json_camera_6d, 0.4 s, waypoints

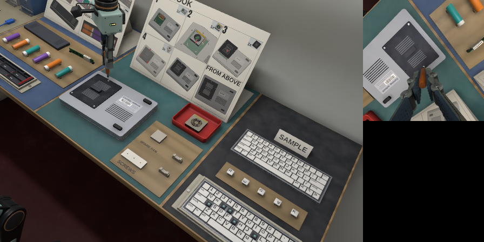R -234 -190 1009, -14 71 69, -49 -66 57, 11. Base. Camera 739, 9 -68 -73
{"arm": {"position": [-0.234, -0.190, 1.009], "rotation": [-0.860, 0.259, -0.439, -0.490, -0.659, 0.571], "gripper": 0.011}, "base": [0.000, 0.000, 0.000]}

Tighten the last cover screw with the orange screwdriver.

{"arm": {"position": [-0.235, -0.186, 1.011], "rotation": [-0.895, -0.403, 0.189, 0.420, -0.622, 0.660], "gripper": 0.006}, "base": [0.000, 0.000, 0.000]}
